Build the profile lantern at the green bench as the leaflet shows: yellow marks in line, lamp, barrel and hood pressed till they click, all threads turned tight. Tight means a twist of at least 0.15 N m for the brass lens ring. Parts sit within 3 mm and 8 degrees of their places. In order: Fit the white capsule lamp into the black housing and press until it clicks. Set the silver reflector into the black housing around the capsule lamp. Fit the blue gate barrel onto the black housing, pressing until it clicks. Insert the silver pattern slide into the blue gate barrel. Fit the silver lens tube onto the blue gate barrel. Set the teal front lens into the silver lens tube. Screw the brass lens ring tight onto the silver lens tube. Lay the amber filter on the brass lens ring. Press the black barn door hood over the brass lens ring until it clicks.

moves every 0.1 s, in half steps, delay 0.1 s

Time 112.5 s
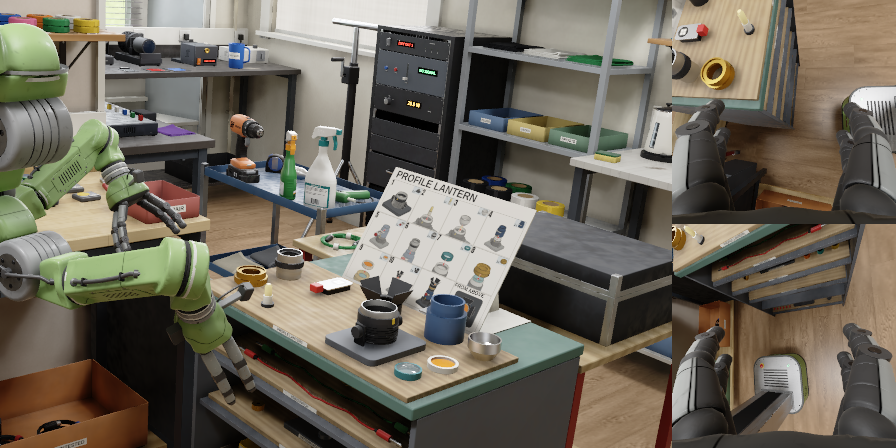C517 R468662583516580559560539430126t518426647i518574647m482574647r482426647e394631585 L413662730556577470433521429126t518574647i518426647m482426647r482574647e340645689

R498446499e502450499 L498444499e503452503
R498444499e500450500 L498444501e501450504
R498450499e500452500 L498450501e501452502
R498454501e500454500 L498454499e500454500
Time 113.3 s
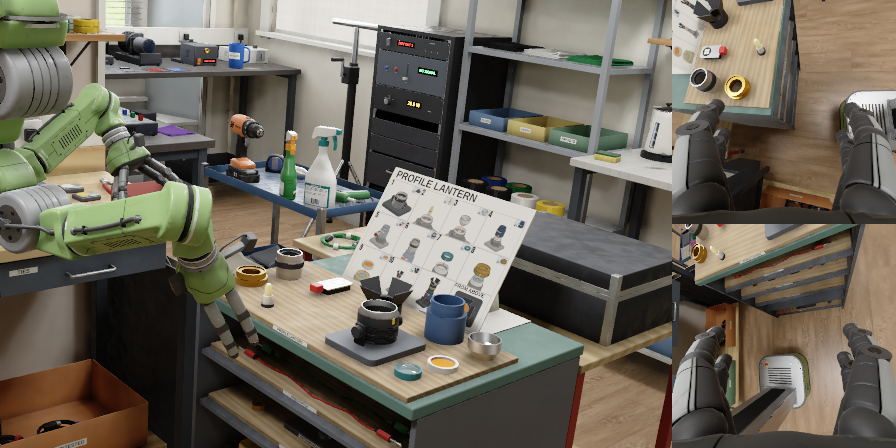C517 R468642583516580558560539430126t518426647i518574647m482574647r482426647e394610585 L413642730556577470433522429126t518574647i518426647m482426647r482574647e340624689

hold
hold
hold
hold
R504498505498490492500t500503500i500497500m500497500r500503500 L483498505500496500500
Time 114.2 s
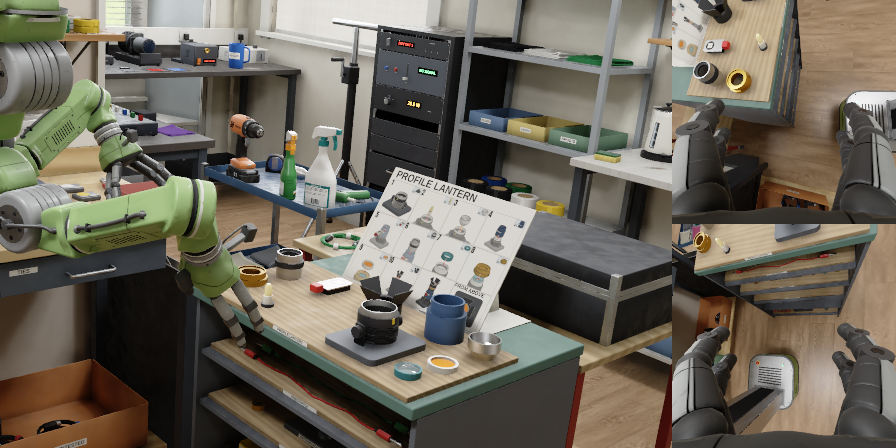C517 R469642587516580558578526443111t518436647i518563647m482563647r482437647e393612586 L405642734558578475438521424126t518574647i518426647m482426647r482574647e334624686

R491504559482424441500t500506500i500489500m500489500r500511500 L388500524500476500500
R486506563481420439500t500505500i500489500m500489500r500511500 L384500517500474500500
R486506563479418437500t500506500i500489500m500489500r500511500 L384500510500472500500
R483506562479418439500t500507500i500489500m500489500r500511500 L384498502500472500500
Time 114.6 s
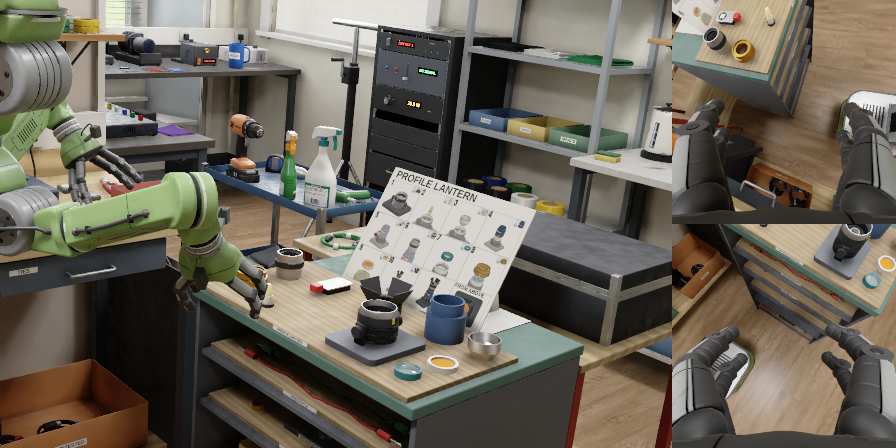C517 R468644599518580557598483492091t518444647i518551647m482551647r482449647e386616589 L382642738562577486453522415126t518574647i518426647m482426647r482574647e324626678

R482506558479418439500t500508500i500489500m500489500r500511500 L386498495500472500500
R480508558479418439500t500508500i500489500m500489500r500511500 L385500487499472502500
R478508559477418440500t500509500i500488500m500488500r500512500 L387502478499470502500e486480435
R476508560477418440500t500509500i500488500m500488500r500512500e487522498 L396500473501472502500e495470430
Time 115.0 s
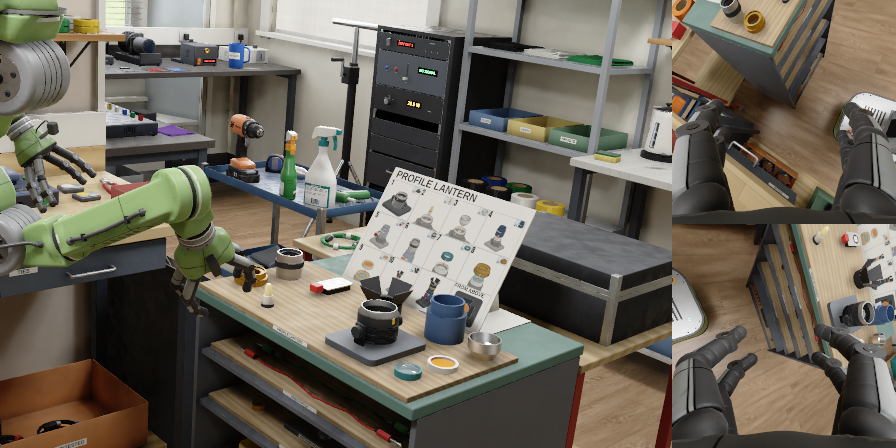C517 R464645612521580556570448549069t518454647i518538647m482538647r482462647e381627590 L359642737564577498471522407126t518574647i518426647m482426647r482574647e320624666

R476508558477418440500t500509500i500488500m500488500r500512500 L407500470500474500500
R476508558477418440500t500511500i500494500m500494500r500506500 L434500474498480501500e507476456
R474508558476418441500t500512499i500494499m500494499r500506499 L457500482498488501500
R473510561474418441500t500513500 L479500492501494502500
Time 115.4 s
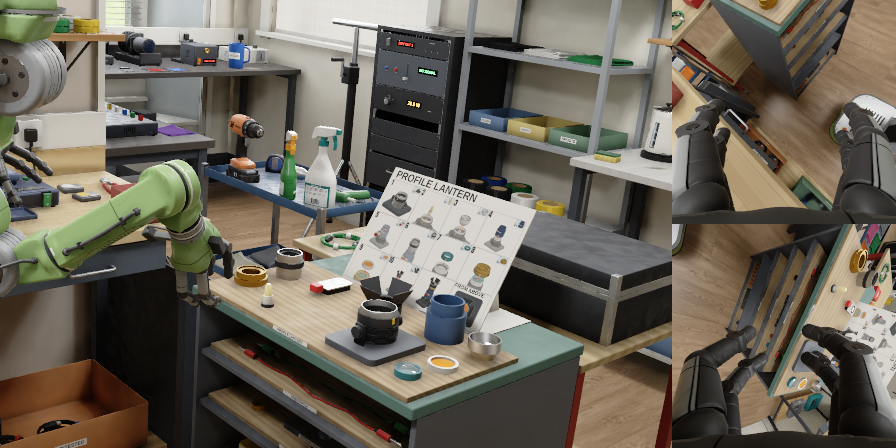C517 R459647624523580555505443582045t518466647i518527647m482527647r482473647e377634588 L342642732563577509487522403126t518574647i518426647m482426647r482574647e321619656

R472510559474418441500t500505499i500490498m500490498r500510498
R472508559474416441500t500516495i500473490m500473490r500527490
R471508557474418443500t500502500i500499500m500499500r500501500 L499500498
R471508555474418443500i500507502m500507502r500493502
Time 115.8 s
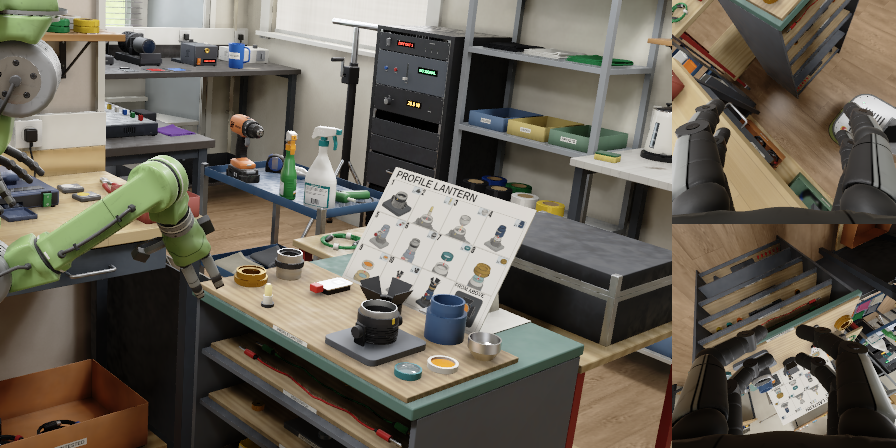C517 R453649636525581554438470573015t518480644i518511642m482511642r482489642e373636583 L340642731563577510489522403126t518574647i518426647m482426647r482574647e321619655

R471508555472418444500
R469510556472418442500
R469510556472418442500
R468510554472418444500
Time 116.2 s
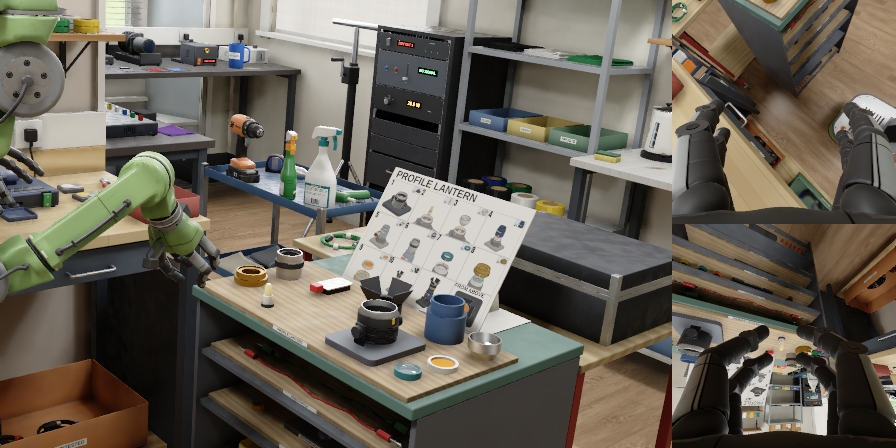C517 R448651646526581553406509533030t518477647i518522646m482522646r482478646e373635579 L340642731563577510489522403126t518574647i518426647m482426647r482574647e321619655

R468510554470418444500
R466510554470418444500
R466508554470418444500
R466510552468418445500
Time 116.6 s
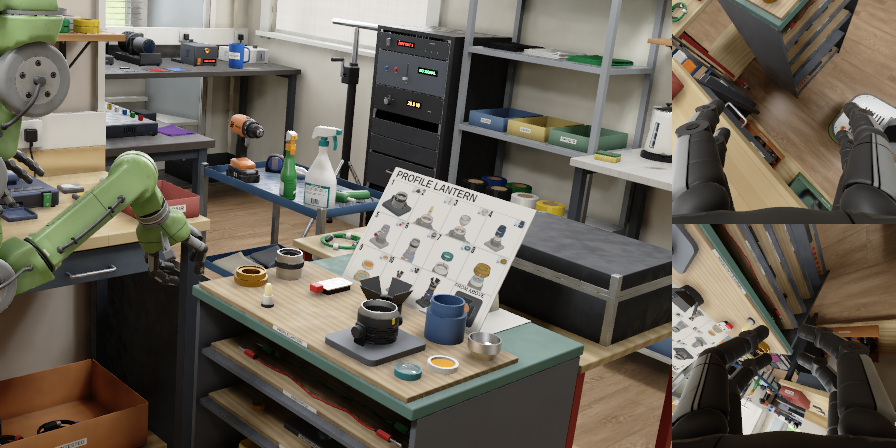C517 R440653659529580552421550465031t518476647i518523646m482523646r482477646e377635574 L340642731562577510489522403126t518574647i518426647m482426647r482574647e321619655

R466510552468418445500
R464512553468418445500
R461512552468418445500
R461512550467418445500
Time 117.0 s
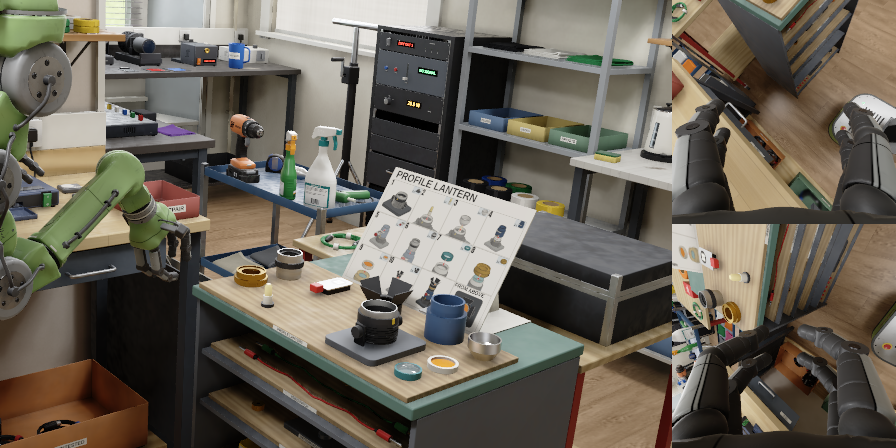C517 R433656670531580551478558422031t518476647i518523646m482523646r482477646e383636575 L340642731562577510489522403126t518574647i518426647m482426647r482574647e321619655

R460512548467418445500
R457512544465418446500
R457514543465418448500
R459512536469426453500
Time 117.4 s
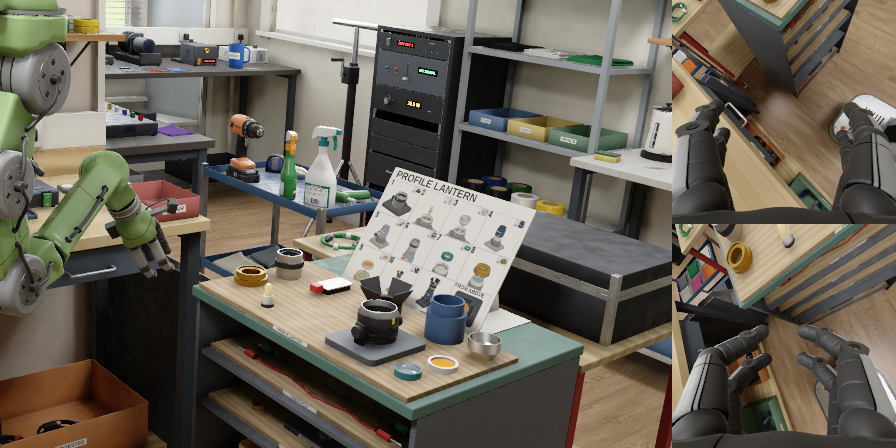C517 R425658680533580550546532417031t518476647i518523646m482523646r482477646e387636580 L340642731562577510489522403126t518574647i518426647m482426647r482574647e321619655

R462514526473436460500
R469510516480454470500
R480506508488470481500
R490502503495484491500
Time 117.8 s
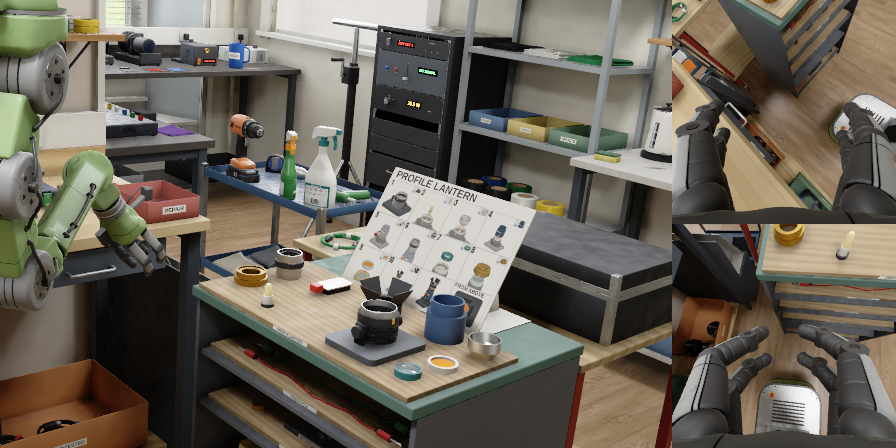C517 R418661685534580549580503440031t518476647i518523646m482523646r482477646e388635582 L340642731563577510489522403126t518574647i518426647m482426647r482574647e321619655

hold
R499500498500500500500
hold
hold
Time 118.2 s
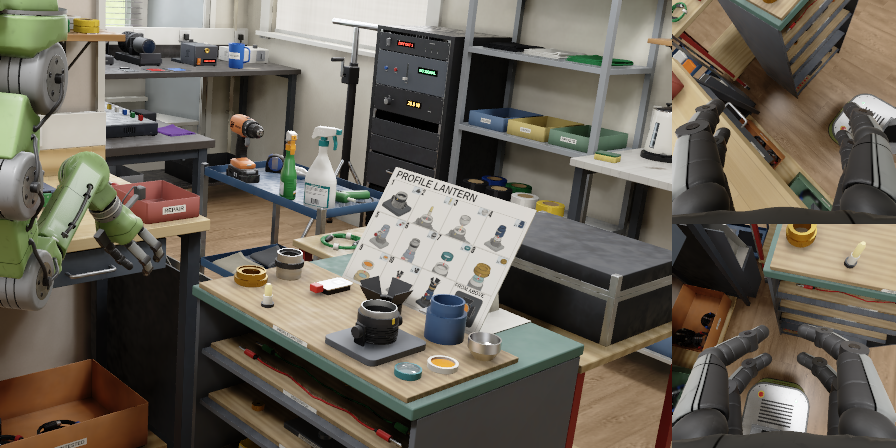C517 R417661685534580549583500444031t518476647i518523646m482523646r482477646e388635582 L340642731563577510489522403126t518574647i518426647m482426647r482574647e321619655

hold
hold
R501498496
L499498496
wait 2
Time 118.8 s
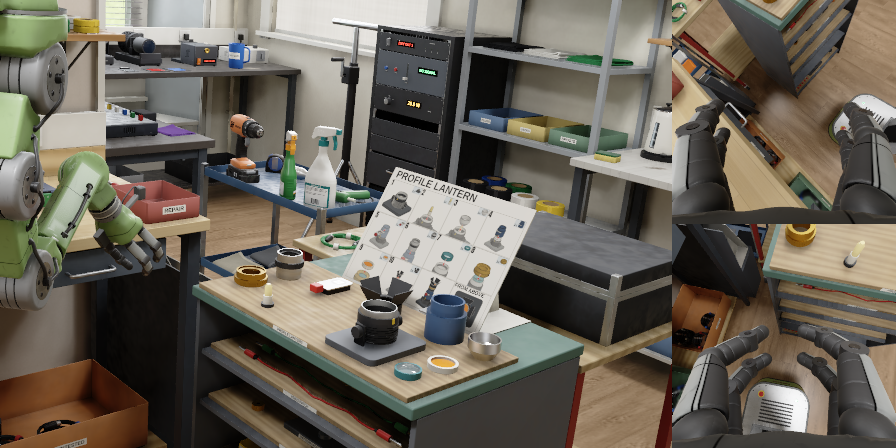C517 R417661685534580549583500444031t518476647i518523646m482523646r482477646e388635581 L340642731563577510489522403126t518574647i518426647m482426647r482574647e321619655

hold
B503499500
B510496499
B521492498
B532487496
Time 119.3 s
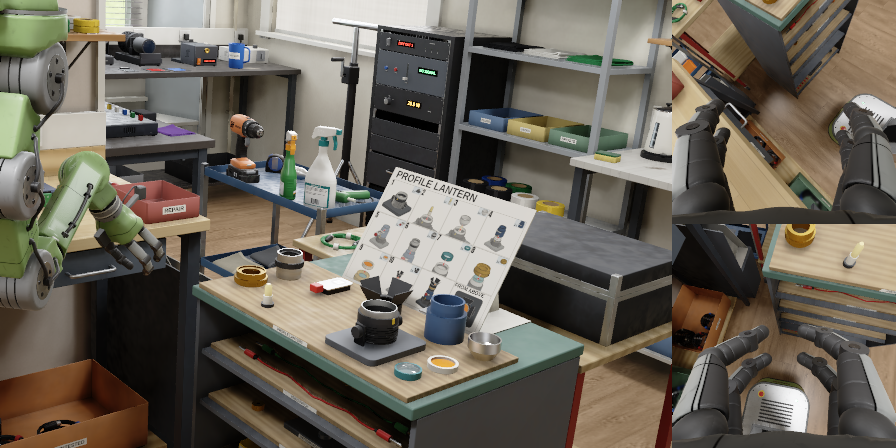C517 R418661685534580550583500444031t518476647i518523646m482523646r482477646e390635582 L341642731563577510489522403126t518574647i518426647m482426647r482574647e323619656

B542483495
B550480494
B556478494
B559477494
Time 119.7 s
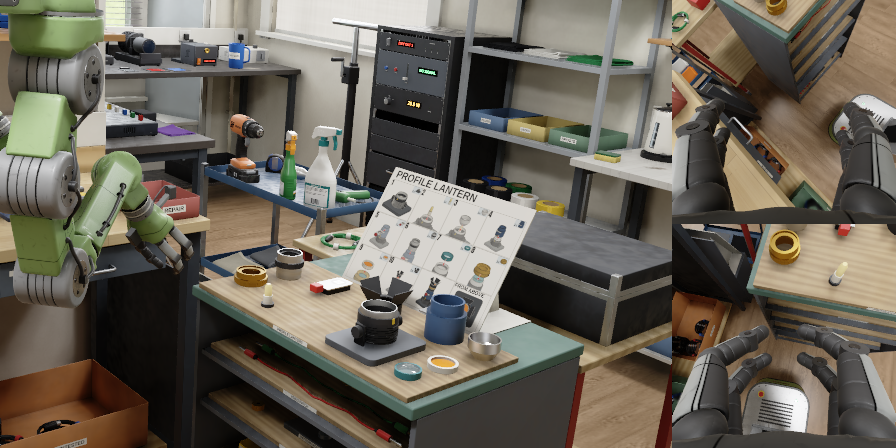C517 R438661692535580549582500442031t518476647i518523646m482523646r482477646e411635590 L362642739563577509487522403126t518574647i518426647m482426647r482574647e345619665

B560476494
B558477493
B553479494
B547481494
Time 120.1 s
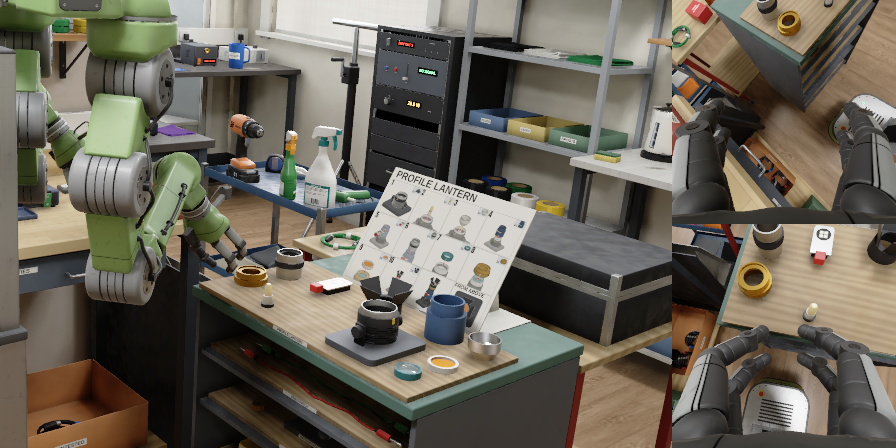C517 R464661700536580548581500441031t518476647i518523646m482523646r482477646e434635599 L389642749563577508485522404126t518574647i518426647m482426647r482574647e370619675

B539484496
B530488496
L493498496499500498500 B519493498
hold
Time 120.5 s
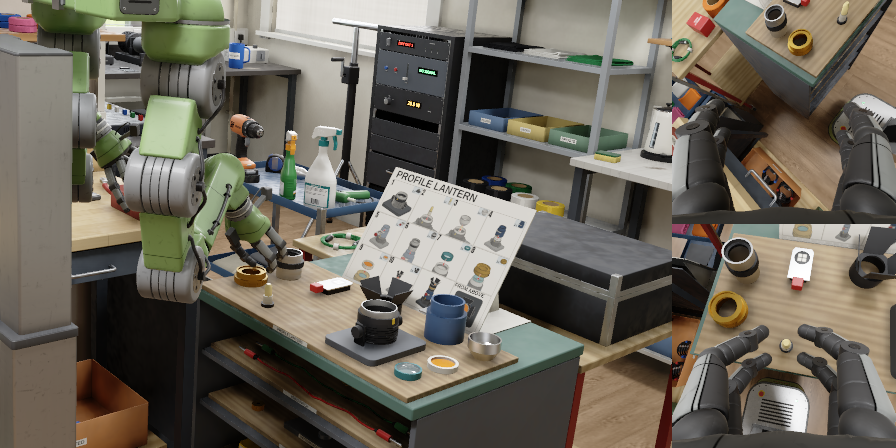C517 R481661705536580548580500440031t518476647i518523646m482523646r482477646e447635603 L406642754563578507484522404126t518574647i518426647m482426647r482574647e384619679

L491498499
hold
hold
hold
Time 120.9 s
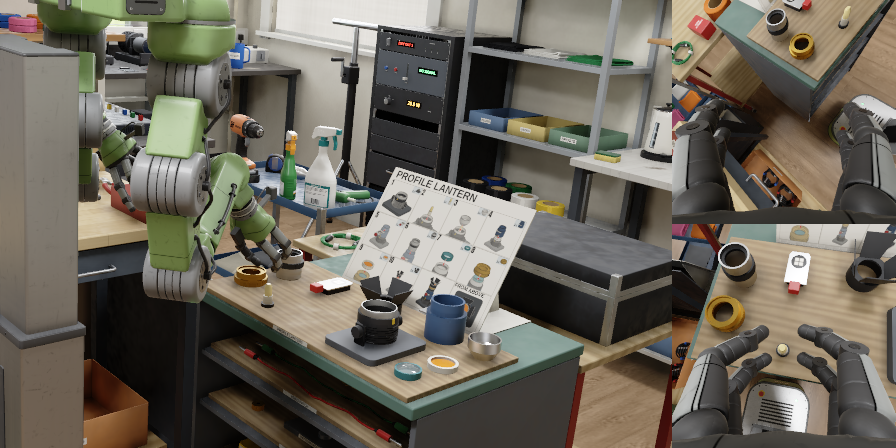C517 R480661705536580548580500440031t518476647i518523646m482523646r482477646e447635603 L406641754563577507484522404126t518574647i518426647m482426647r482574647e384619680

hold
hold
hold
hold
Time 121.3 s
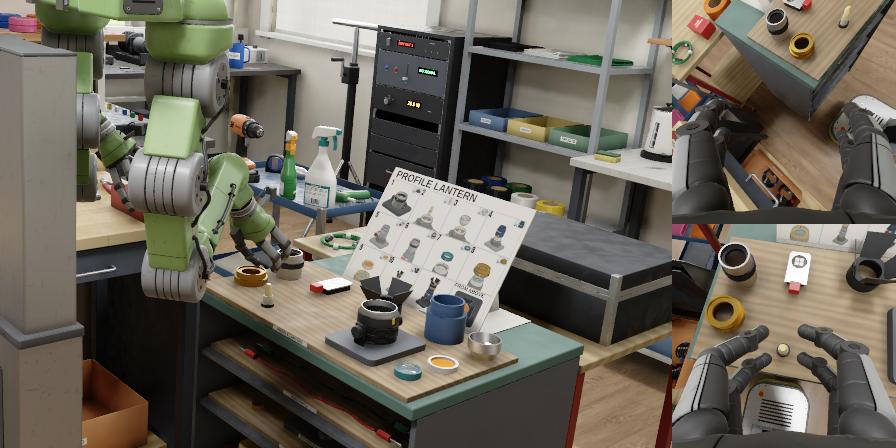C517 R481661705536580548580500440031t518476647i518523646m482523646r482477646e447635603 L406642755563577507484521404126t518574647i518426647m482426647r482574647e384619680

hold
R498510499500494500500
R499524502500486500500
R500542506500478500500
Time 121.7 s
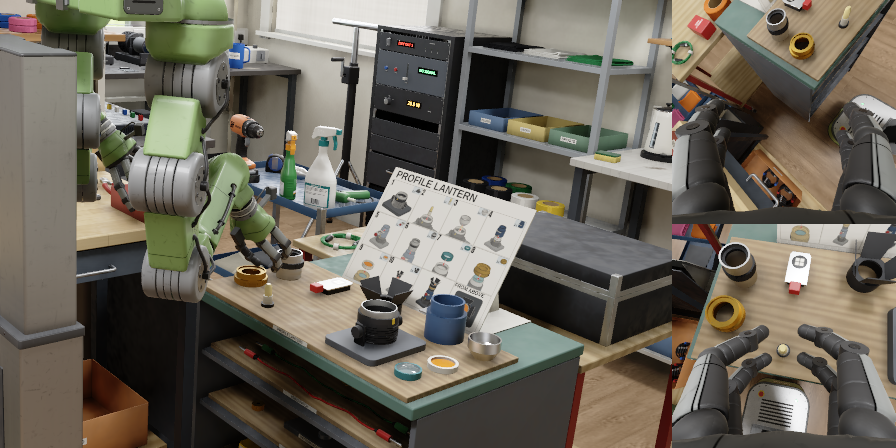C517 R480663705535580549581500442031t518476647i518523646m482523646r482477646e447636602 L406642755563577507484522404126t518574647i518426647m482426647r482574647e384619680

R500550508500474500500
R503554510500480500500
R505546511502490499500
R505536509502496499500
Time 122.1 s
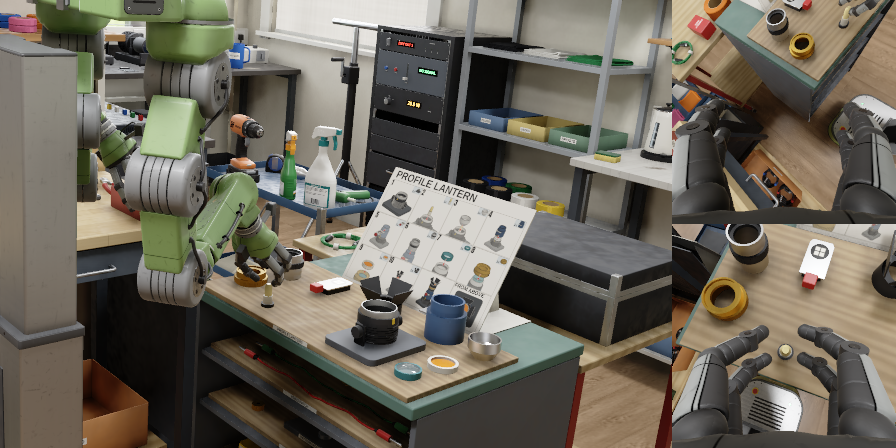C517 R481673708528580553589499454031t518476647i518523646m482523646r482477646e446637601 L406642755563577507484522404126t518574647i518426647m482426647r482574647e384619680

R504526505
R501514504
hold
hold
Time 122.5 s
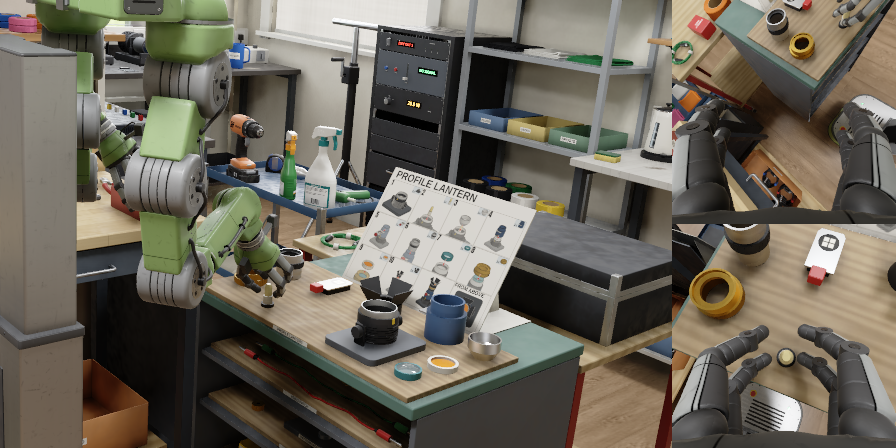C517 R481677709527580554589500455031t518476647i518523646m482523646r482477646e446637601 L406642755563577507484522404126t518574647i518426647m482426647r482574647e384619680

Rt500503500i500498500m500498500r500502500
Rt500505500i500495500m500495500r500505500
Rt500505500
Rt500505500i500495500m500495500r500505500
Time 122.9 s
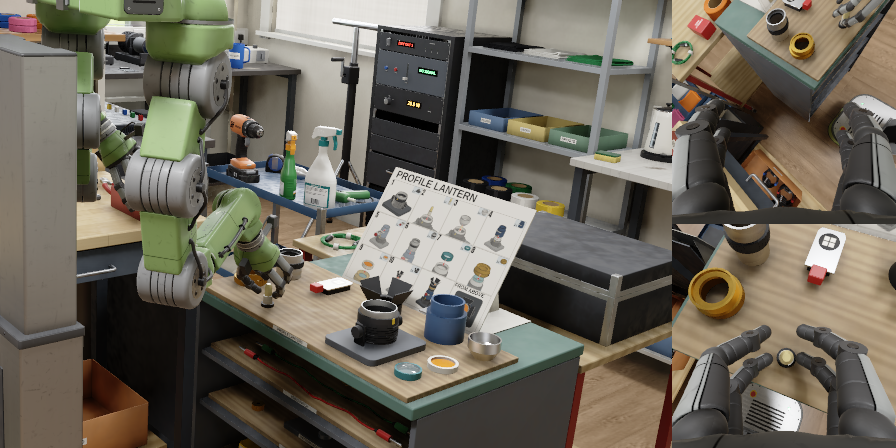C517 R481677709527580554589500455023t518481647i518520646m482520646r482480646e446637601 L406642755563577507484522404126t518574647i518426647m482426647r482574647e384619680

Rt500505500i500495500m500495500r500505500
Rt500505500i500495500m500495500r500505500
Rt500505500i500495500m500495500r500505500
Rt500505500i500495500m500499500r500505500
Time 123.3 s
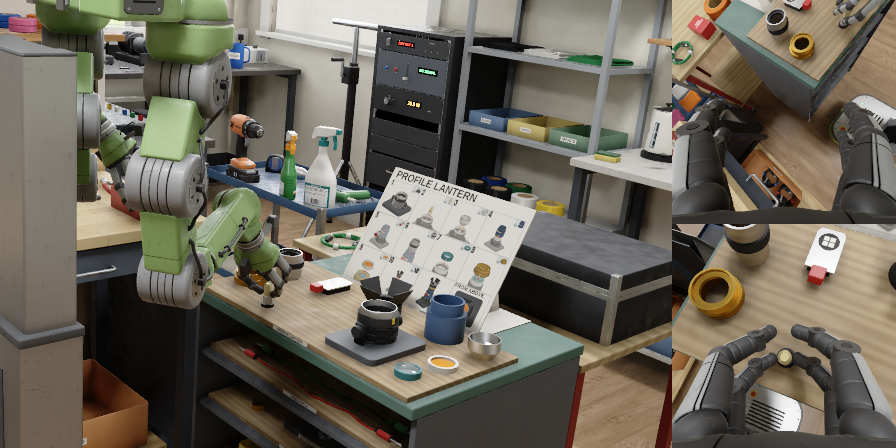C517 R481677709527580554589500455012t518487647i518514647m482516647r482485647e446637601 L406642755563577507484522404126t518574647i518426647m482426647r482574647e384619680

Rt500505500i500495500m500501500r500505500
Rt500505500i500495500r500500499
Rt500505500i500495500r500499500
Rt500505500i500495500
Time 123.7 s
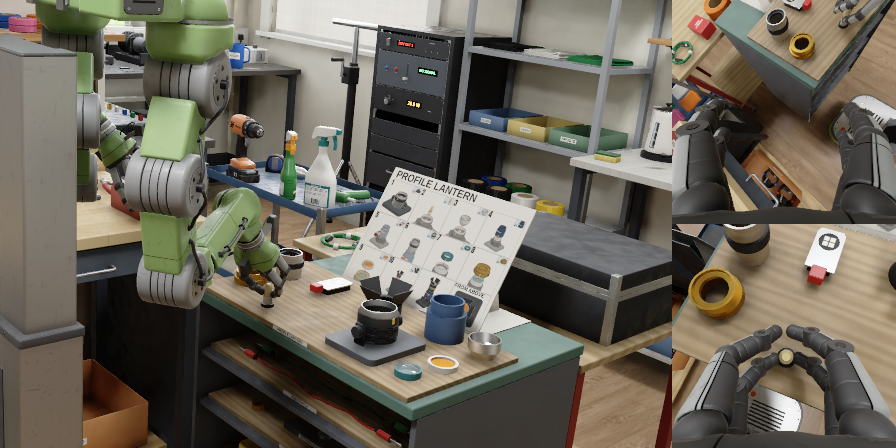C517 R481677709527580554589500455000t518493647i518509647m482517647r482487647e446637601 L406642755563577507484522404126t518574647i518426647m482426647r482574647e384619680

Rt500502500i500497500m500498499r500501500
Rt500503498i500495498m500493498r500507498
Ri500495497
Ri500496497r500505498
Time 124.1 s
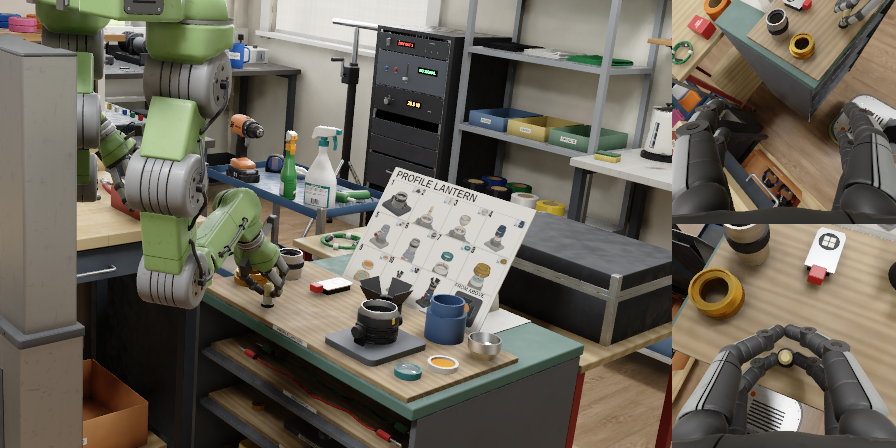C517 R481678709527580554589500455000t518494647i518507647m482516647r482487647e446637601 L406642755563577507484522404126t518574647i518426647m482426647r482574647e384619680

Rt500502499
Rm500495498
hold
R499496498
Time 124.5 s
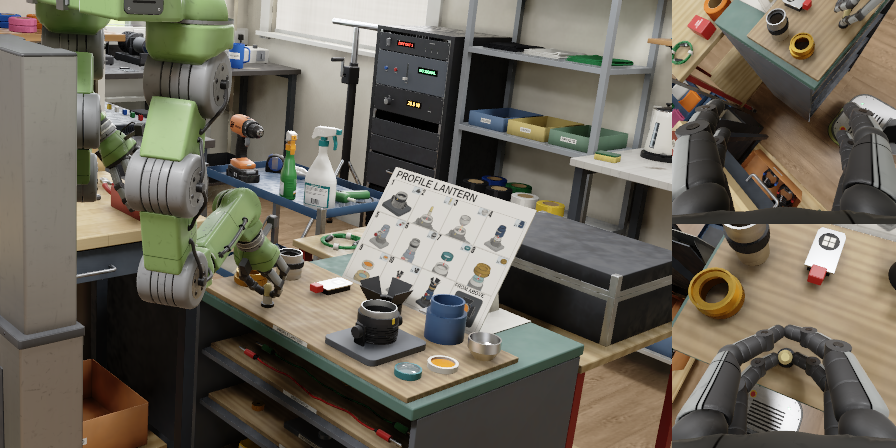C517 R481678709527580554589500455000t518494646i518507646m482515646r482487647e446637601 L406642755563577507484522404126t518574647i518426647m482426647r482574647e384619680

R499482498500502500500
R503466495498504501500
R514448483499512502500
R529436470497522503500
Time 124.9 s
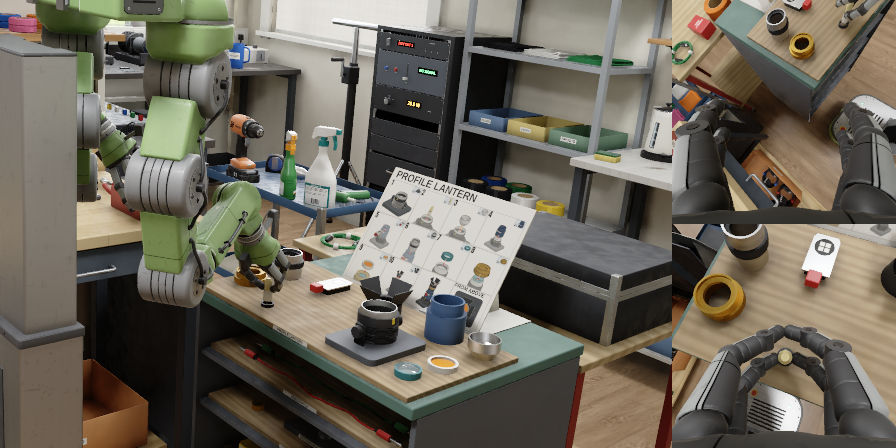C517 R482673709528580553588500453000t518494646i518507646m482515646r482487647e446637602 L406642755563577507484522404126t518574647i518426647m482426647r482574647e384619680

R546438452495530504500
R557442441495534504500
R567450431497534503500
R570456426496536501500
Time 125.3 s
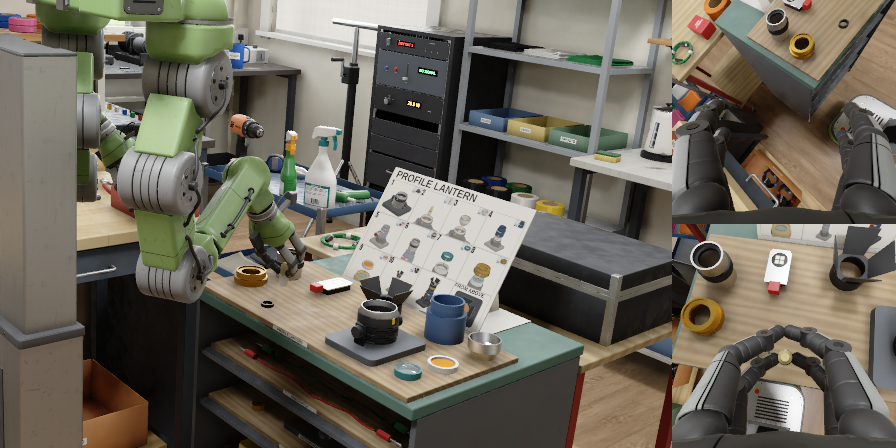C517 R492661699536582544577501436000t518494646i518507646m482515646r482487647e446635603 L406642755563577507484522404126t518574647i518426647m482426647r482574647e384619680

R571462426498536499500
R571466426499536498500
R573472423499536498500
R575476423499536498500
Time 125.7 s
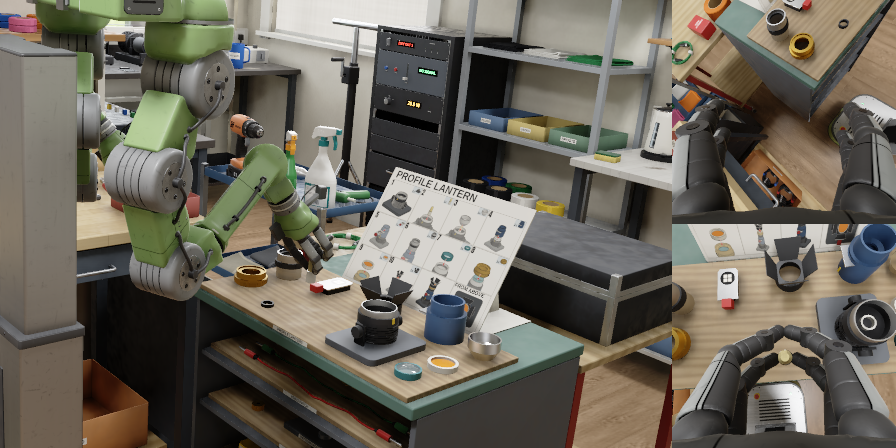C517 R507653684545583534559501419000t518494646i518507646m482515646r482487647e444633602 L406642755563577507484522404126t518574647i518426647m482426647r482574647e384619680

R575482423501536496500
R575488423501536496500
R568496429500532494500
R558502438502528493500
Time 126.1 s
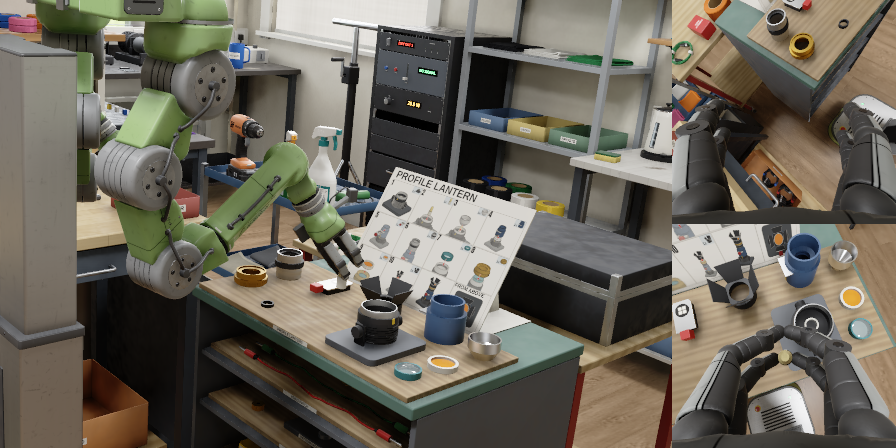C517 R524650667554581522536501407000t518494646i518507646m482515646r482487647e442633603 L406642755563577507484522404126t518574647i518426647m482426647r482574647e384619680

R543508456502520493500
R529510470501514496500
R514506485499508498500
hold
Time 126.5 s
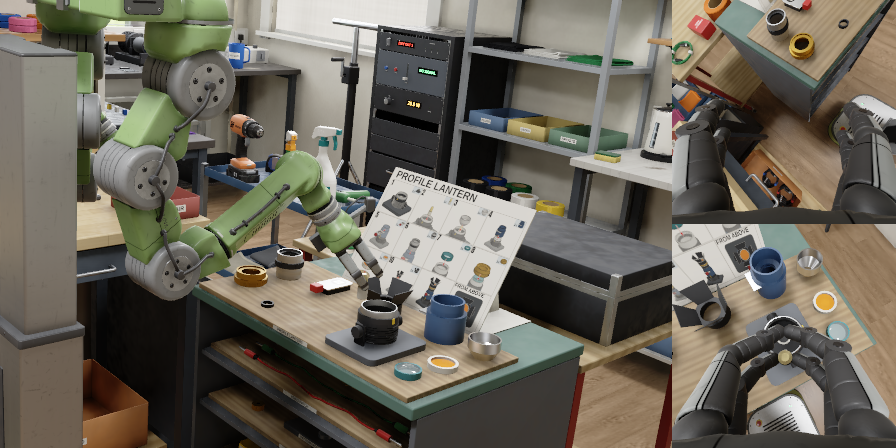C517 R531652660558580517526501403000t518494646i518507646m482515646r482487647e441633604 L406642755563577507484522404126t518574647i518426647m482426647r482574647e384619680

hold
R498500499
hold
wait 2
R512506505
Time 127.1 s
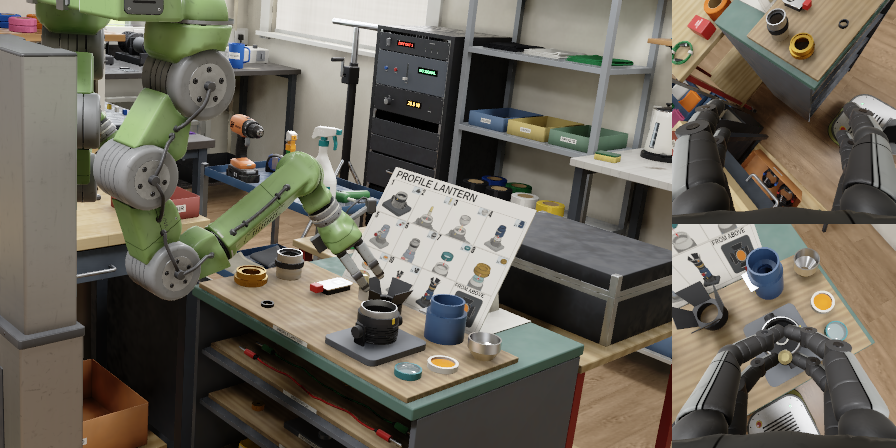C517 R531652660559579516525501403000t518494646i518507646m482515646r482487647e441634604 L406642755563577507484522404126t518574647i518426647m482426647r482574647e384619680

R526512511
R538518515
R538522515
R528526510
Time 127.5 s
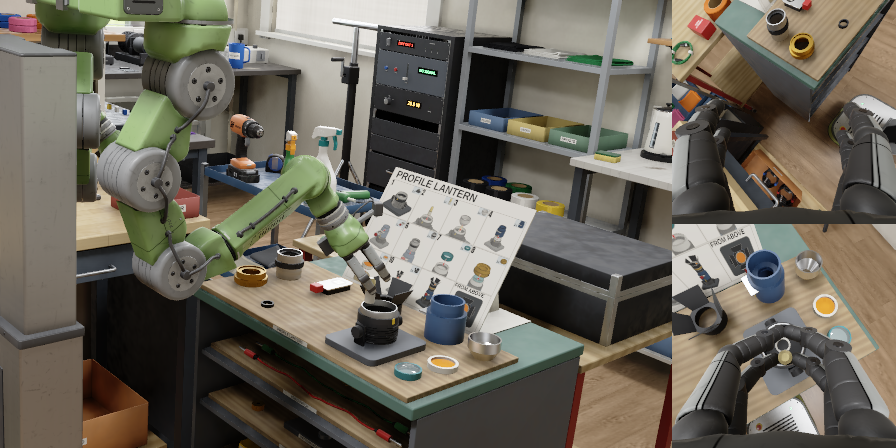C517 R537655663559580516525501403000t518494646i518507646m482515646r482487647e446635608 L406642755563577507484522404126t518574647i518426647m482426647r482574647e384619680

R512528505
R502522499
R498516499
R498514499
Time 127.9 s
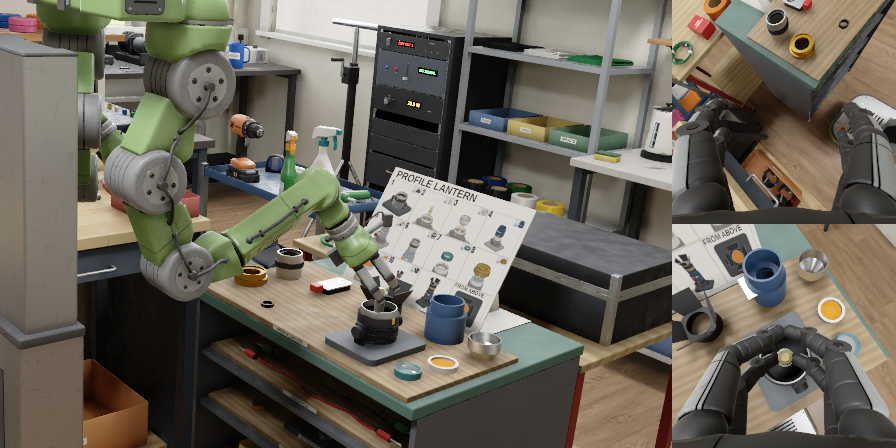C517 R539660664558580516525501403000t518494646i518507646m482515646r482487647e446635608 L406642755563577507484522404126t518574647i518426647m482426647r482574647e384619680

R498514499
hold
hold
hold
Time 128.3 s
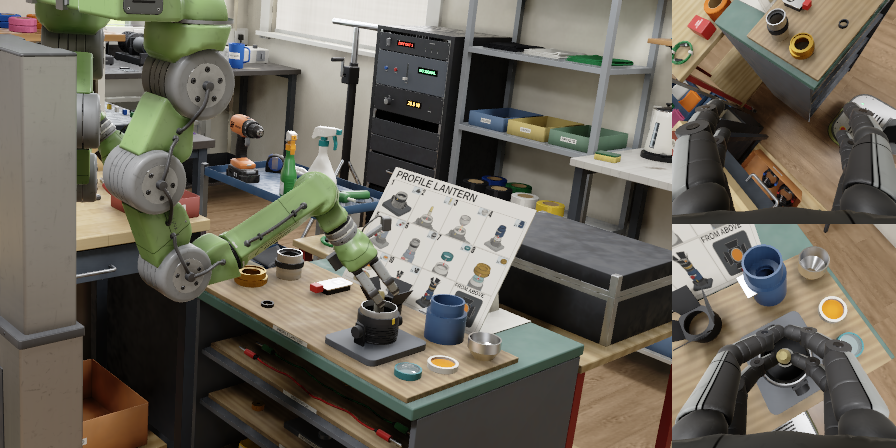C517 R539661664559579516525501403000t518494646i518507646m482514646r482487646e446635608 L406642755563577507484522404126t518574647i518426647m482426647r482574647e384619680

R497498497
R497484497
R497470497500500500500
R495460497
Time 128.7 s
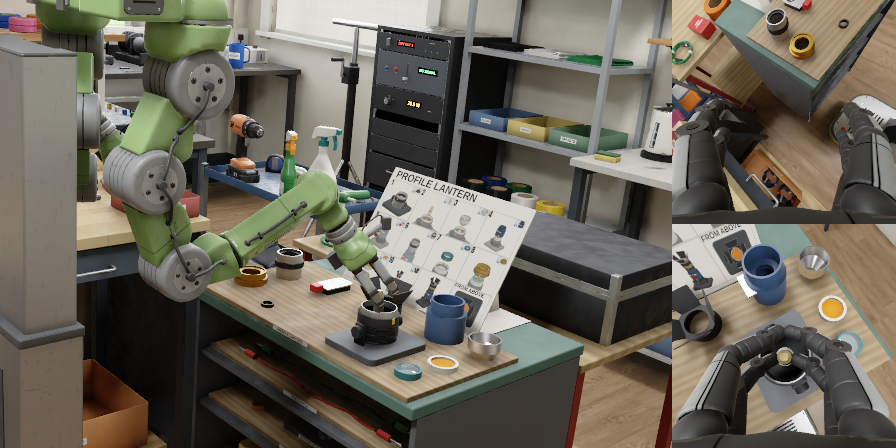C517 R539659664559579516525501403000t518494646i518507646m482515646r482487646e446635608 L406642755563577507484522404126t518574647i518426647m482426647r482574647e384619680

R477466494
R462474491
R457484488
R465488490
